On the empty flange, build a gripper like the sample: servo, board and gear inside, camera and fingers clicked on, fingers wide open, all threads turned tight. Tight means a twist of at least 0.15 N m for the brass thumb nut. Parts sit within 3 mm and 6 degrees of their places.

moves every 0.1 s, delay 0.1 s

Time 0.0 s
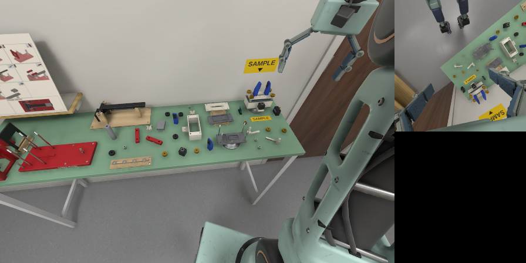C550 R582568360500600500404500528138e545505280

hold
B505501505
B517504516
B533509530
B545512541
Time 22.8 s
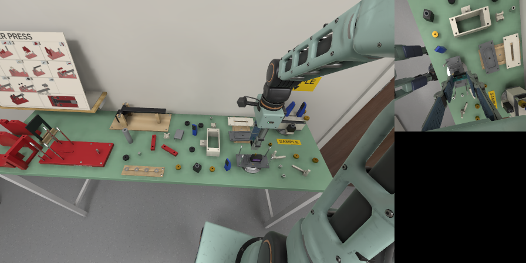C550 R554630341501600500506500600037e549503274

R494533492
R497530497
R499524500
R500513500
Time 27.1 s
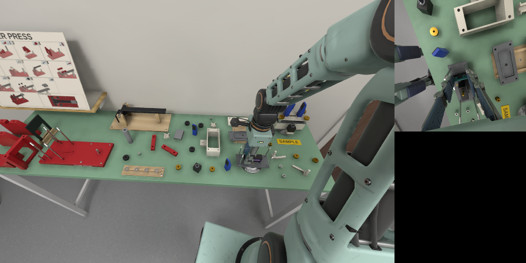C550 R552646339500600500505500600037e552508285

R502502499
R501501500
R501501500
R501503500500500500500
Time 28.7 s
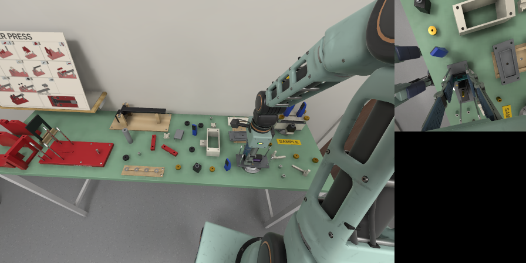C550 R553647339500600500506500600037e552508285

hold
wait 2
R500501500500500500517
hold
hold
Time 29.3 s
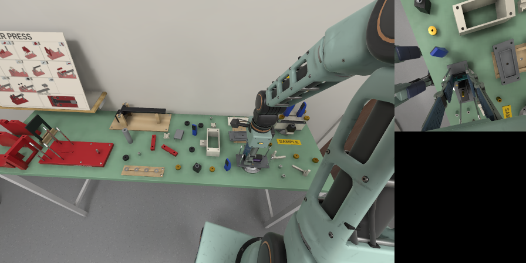C550 R553647339500600500506500600041e552508286

R500500500
hold
hold
R500489500500500500518
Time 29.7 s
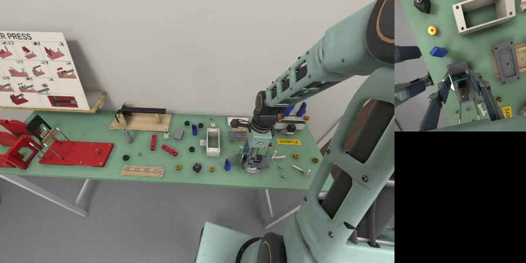C550 R553647339500600500506500600054e552508286

R500477500
R499464500
R498457502500497500500
R491466507500488500500
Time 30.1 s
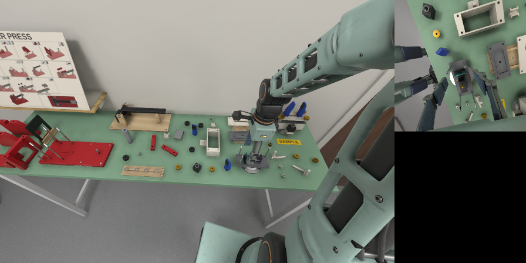C550 R552635339500600500506500600072e550505278

R483479513500477500500
R474491521499464500500
R468498526499455500500
R464501528500450500500
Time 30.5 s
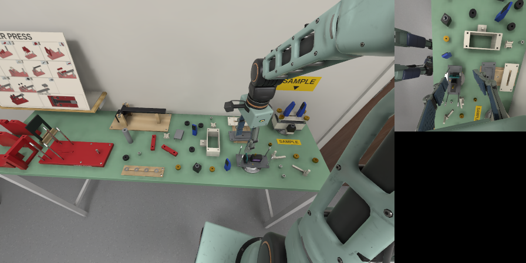C550 R542627348500600500456501590072e548505278

R463501529501449500500
R464501528501450501500
R466503528500451501500
R472513523500460500500e505517530
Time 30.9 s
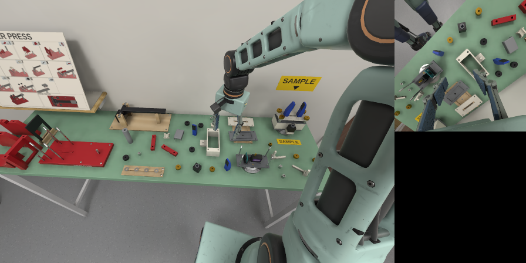C550 R528628359500600500410500543072e548509287

R479524516501471500500
R489528509501484501500
R496524503501494501500
R499514501
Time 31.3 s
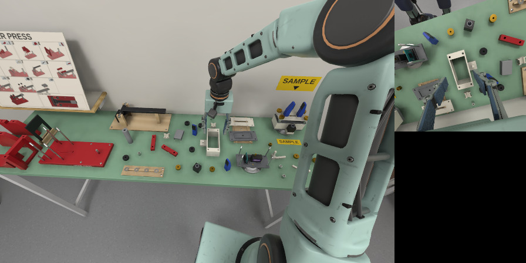C551 R520638365500600500400500506072e549517300

R500505500500500500500
hold
hold
R500507499
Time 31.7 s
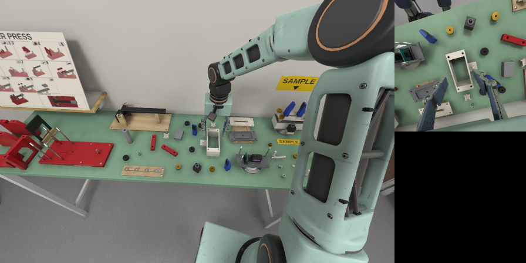C550 R520640365500600500400500506072e549518301

R500515499
R499521499
R499522500501500500500
R500519500
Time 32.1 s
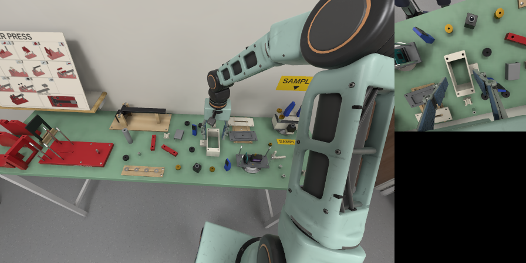C551 R520648365500600500400500506072e549520305

R500516500
R500509500
hold
hold
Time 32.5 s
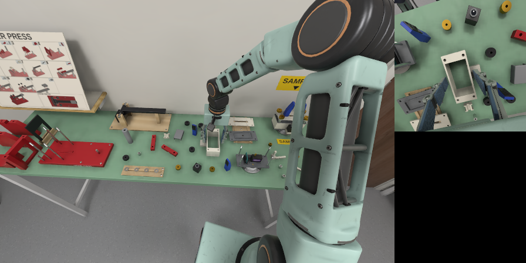C550 R520652365500600500400500506072e548522307

hold
R500500500500500500476
hold
hold
hold
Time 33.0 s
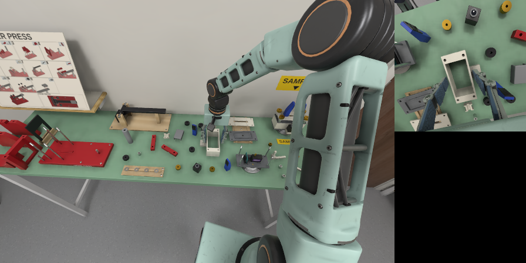C550 R520652365500600501400500506066e548522307

hold
hold
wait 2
R500498500
R500489500
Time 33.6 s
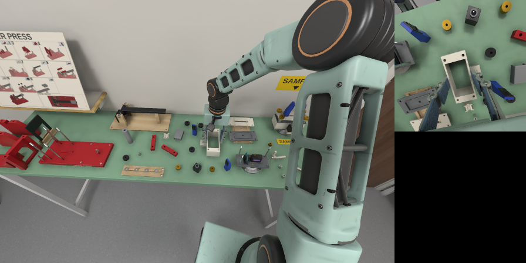C550 R520652365500600501400500506057e548522307

R500476500
R500461500
R501450499500499500500
R505447497499494500500
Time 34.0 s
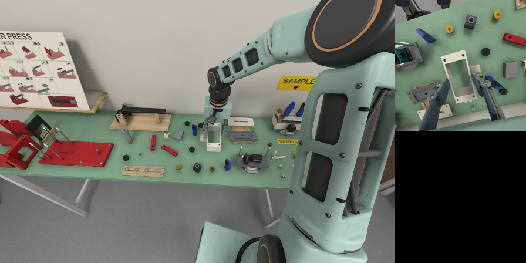C551 R520636364501600501400500505057e549515298

R511452493499487500500
R523467485499474500500
R534482478500462500500
R542493473500454501500
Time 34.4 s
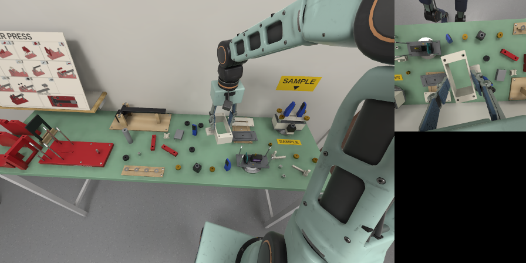C550 R530621358500600501405501468057e553508285

R545498471499450500500e518491471
R546500470499448499500
R544500471499451500500
R538500475499456500500
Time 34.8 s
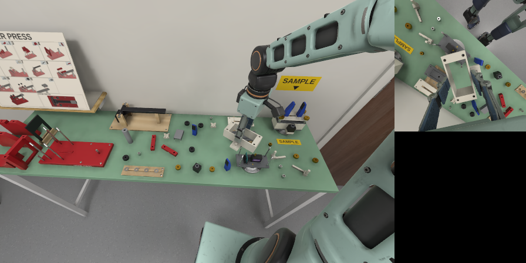C550 R549621346499600500453500412057e559504272

R533501478500462499500
R522505485500474499500
R511510492499485500500
R504508498
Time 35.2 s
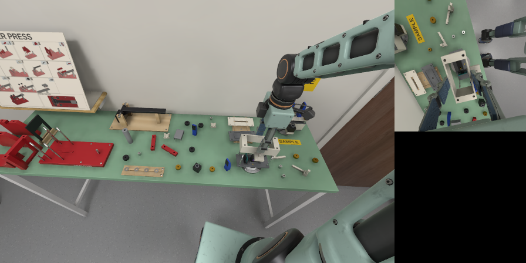C550 R559623339499600500493500400057e561503267

R502503500500498499500
hold
hold
R500500500
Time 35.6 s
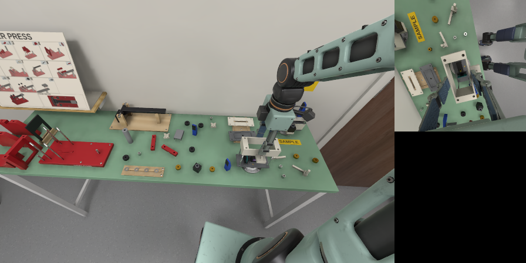C550 R560624339500600500494500400057e561503267

R499502500
R499504500
R499505500
R500506500
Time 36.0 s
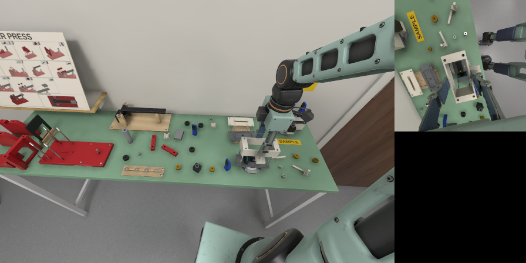C551 R559626339500600500494500400057e562504268

R500506499
R500505499
R500503500
hold
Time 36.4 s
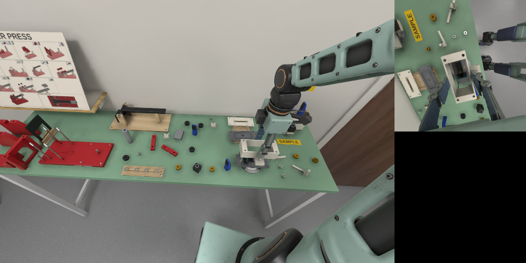C550 R559628338500600499494500400057e562504269

hold
hold
R500507500
R500515500
R500520500
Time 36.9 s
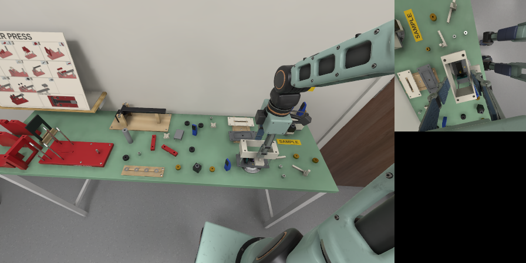C550 R560630338500600500494500400057e565505272

R500522500
R500522500
R500520500
R500515500500500500500
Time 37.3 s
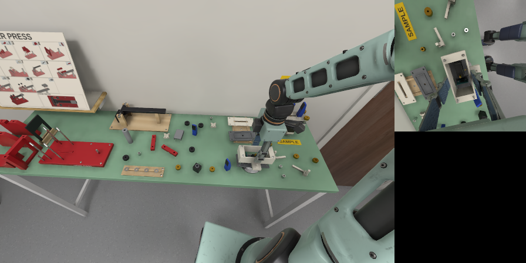C550 R560639338500600499494499400057e568508276

R500510500
R500507500
R500506499
hold
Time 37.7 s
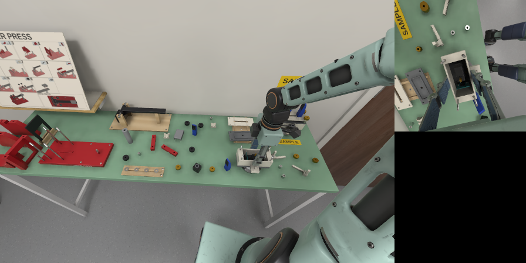C550 R560644339500600499494499400057e570510280

hold
hold
R500501500499500501510
R500500500499500501509
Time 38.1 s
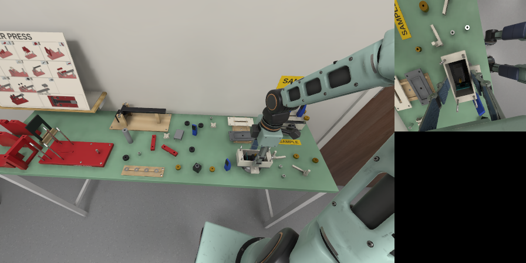C550 R560645339500600499494499400057e570510281

R500500500500500500500
hold
hold
hold
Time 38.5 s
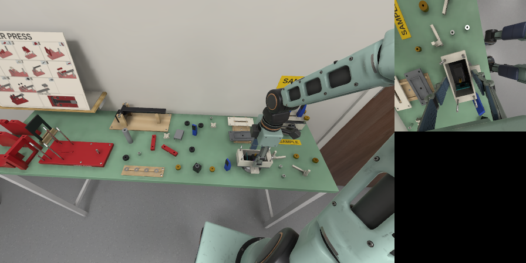C550 R560645338500600499494499400066e570510280

hold
R500491500
R500481502
R499470507
R498465515
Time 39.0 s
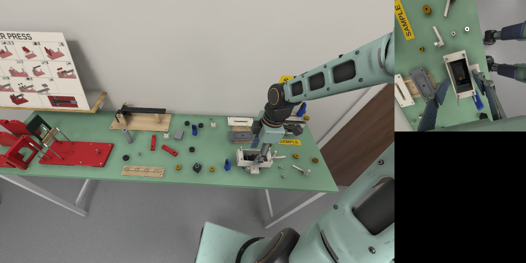C550 R560639339500600499494499400066e569509278

R498470527500498500500
R498479538
R497490546499497500500
R496499548500497500500e517523536
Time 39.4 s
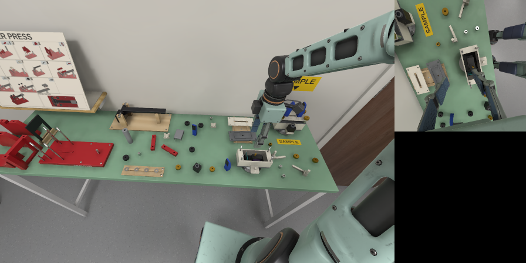C550 R558627355500600499497499400066e569511282

R496508546501497500500
R497515543
R498525532501498500500
R499532520
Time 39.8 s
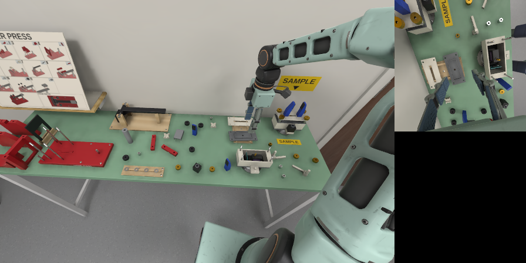C551 R557633372500600499501499400066e574522298

R499530510
R500522503
R500512500
hold
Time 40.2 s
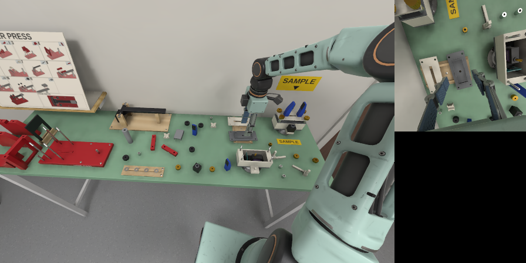C550 R557643375500600499501499400066e575527303

hold
hold
R500507500500500500503
R499516500500500500503
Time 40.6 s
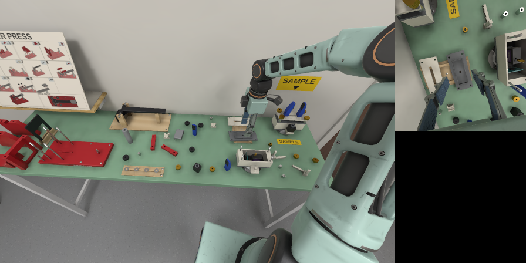C550 R557644375500600500501500400066e575527304

R499521500
R500522500
R500520499
R500516500
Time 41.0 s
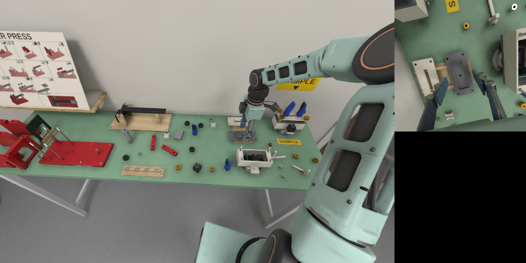C550 R557652375500600499501499400069e575530307

R500509500
hold
hold
hold
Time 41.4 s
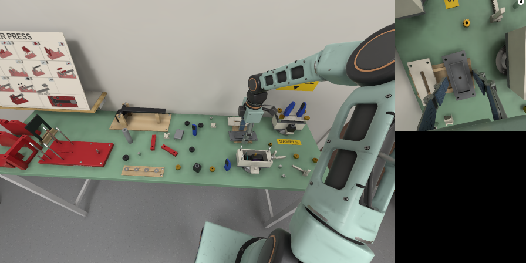C550 R557656375500600500502500400069e576532308

R500500500500500500478
hold
hold
hold
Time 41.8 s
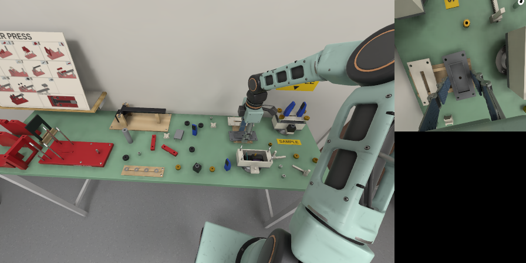C550 R557656375500600500502500400057e576532308

hold
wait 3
R500498500
R500490500
R500479500
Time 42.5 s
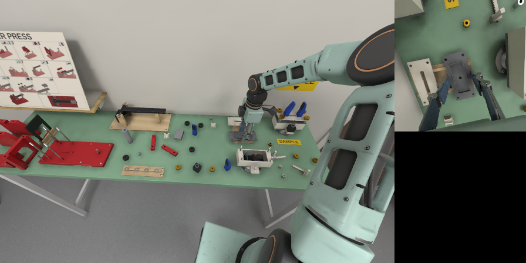C551 R557655375500600500502500400057e575532308

R500466500
R500456499
R501454493
R501457485499501500500
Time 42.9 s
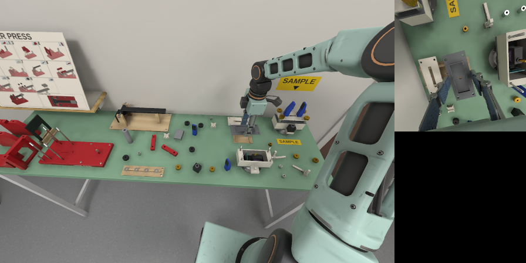C550 R557639375500600500502500400057e574523300

R502468471499502500500
R503481460499502500500
R504491452500503500500
R504498450499503501500
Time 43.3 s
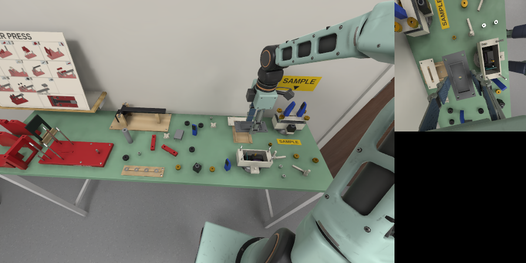C550 R558627361501600500499500400057e569511283

R504501452499503501500
R504502458
R502506471499502500500
R501510484
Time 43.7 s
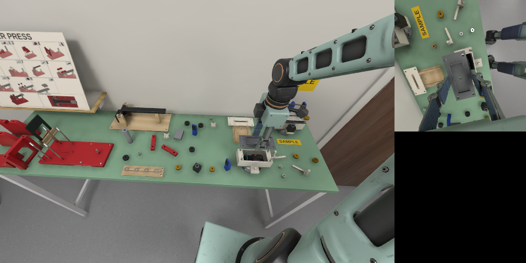C550 R559627341500600501495501400057e563505271

R500508494
hold
R500500500
Re505501501
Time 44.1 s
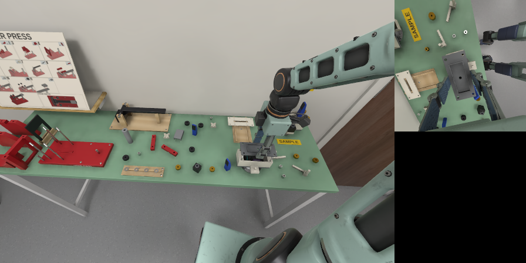C550 R559630338500600500494500400057e564505271

hold
hold
hold
R500502500
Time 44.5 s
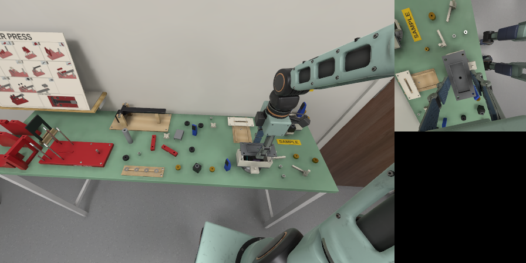C550 R560630339500600500494500400057e565505271

R500505500
R500506500
R500505500
R500505499
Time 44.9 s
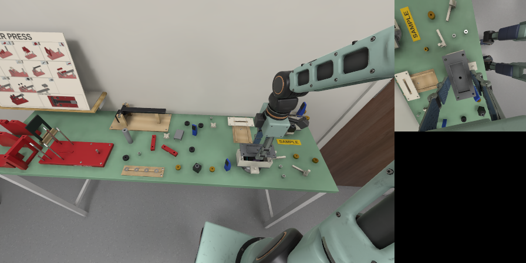C550 R560632339500600500494500400057e566506272

R500506499
R499506500
R500505501
R500505500
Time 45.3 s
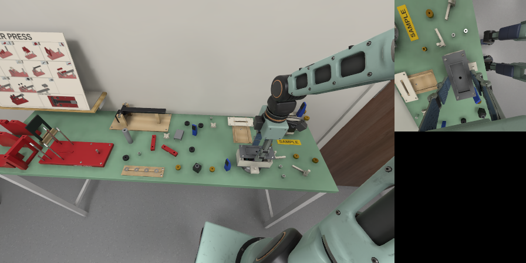C550 R559635338500600500494500400057e567507273

R500505500
R500506500
R500506500
R500505500
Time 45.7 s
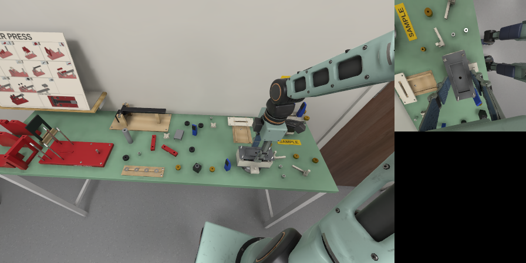C551 R560638338500600500494500400057e568508275

R500505500
R500505500
R500506500
R500506500
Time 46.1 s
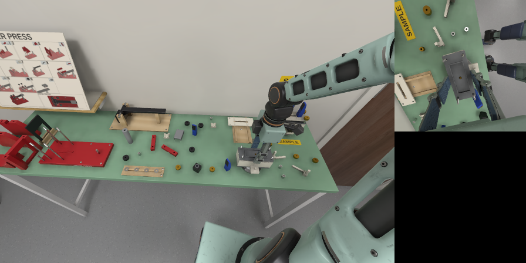C550 R560640338500600500494500400057e569508276

R500505500
R500503500
hold
R500500500
hold
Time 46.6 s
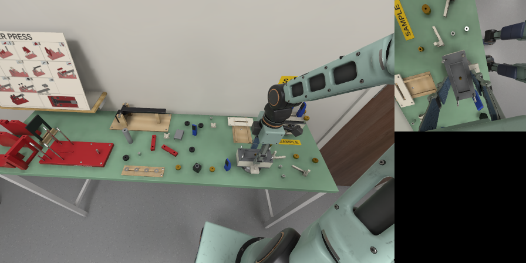C550 R560641339500600500494500400057e569509278

hold
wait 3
R500500500500500500510
R500500500500500500509
hold
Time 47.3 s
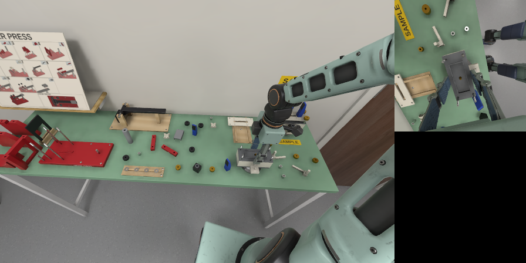C550 R560641338500600500494500400063e569509278

hold
hold
hold
R500491500
R502481502500498500500
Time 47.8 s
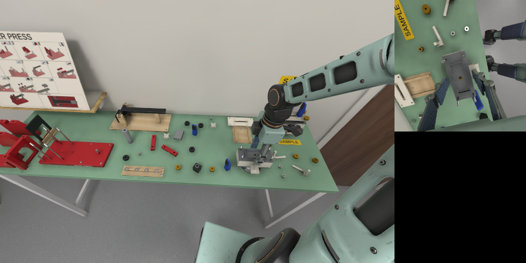C551 R560641338500600499494499400066e569508276

R508473507500493500500
R515470513500488500500
R524479521500480500500
R532489529500473500500
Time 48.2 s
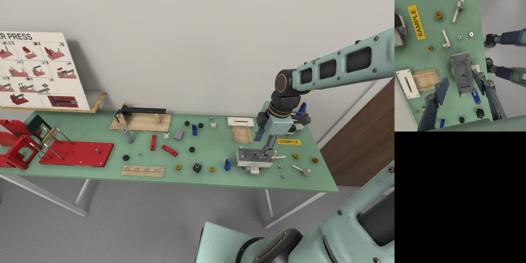C550 R564629343500600500508500400066e570507273

R538497533499469500500
R537502533500469500500
R533510530501472500500
R529519526501476499500
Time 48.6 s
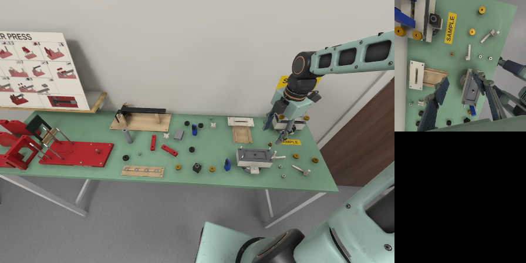C550 R580628357500600499551499414066e585518282

R520529517500484499500
R511534510501490499500
R505532505
R501524501
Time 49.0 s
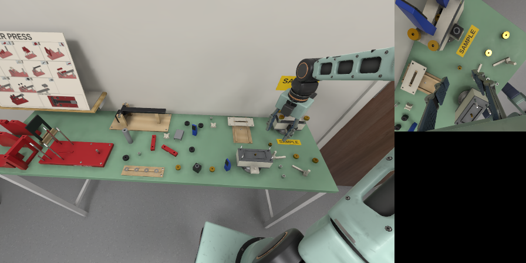C551 R587641363500600499569499428066e592527289

R499513500
hold
R500500499500500500500
hold
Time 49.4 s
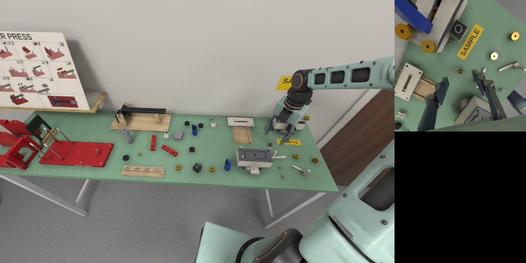C550 R587645364501600499569499427066e593528290

R500501500500500500462
R500508500
R500515500
R500520500
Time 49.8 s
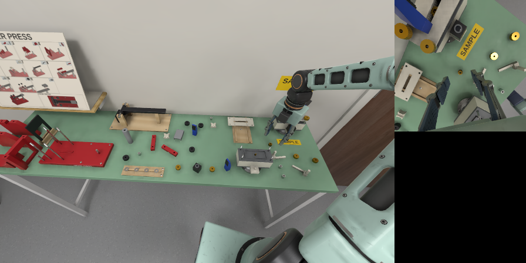C550 R587648363501600499569499428050e593530292

R499521500
R499520500
R500516499
R500509500
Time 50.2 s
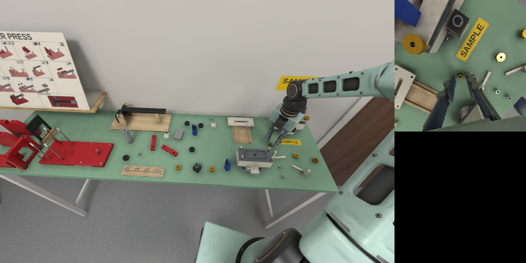C551 R587656363500600499569499428028e595534295

hold
hold
hold
R500500500500500500478
hold
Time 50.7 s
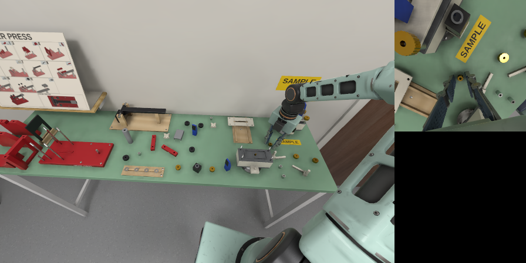C550 R587658363501600499569499428028e595534295

hold
hold
hold
hold
